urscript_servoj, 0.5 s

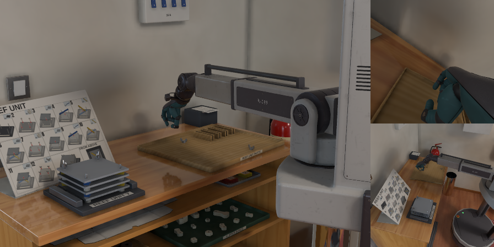R joints 33 88 210 3 -50 -2, 752 -419 97, 1 1 -100, 86 -52 1, 11, tips 18 27 104, 18 68 106, 6 36 86, -8 32 78, -18 32 70. Torso joints 684. Base. Camera -170 1301 627, 43 -87 -25, -90 -44 -1
servoj([0.5763, 1.5439, 0.210, 0.0468, -0.8794, -0.0429])
rq_move(225)
set_thumb([0.018, 0.027, 0.104])
set_index([0.018, 0.068, 0.106])
set_middle([0.006, 0.036, 0.086])
set_ring([-0.008, 0.032, 0.078])
set_little([-0.018, 0.032, 0.070])
set_torso([0.684])
set_base([0.000, 0.000, 0.0000])

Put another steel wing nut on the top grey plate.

servoj([0.6411, 1.4861, 0.261, -0.1759, -0.8450, 0.3064])
rq_move(226)
set_thumb([0.018, 0.026, 0.105])
set_little([-0.018, 0.033, 0.071])
set_base([0.000, 0.000, 0.0002])
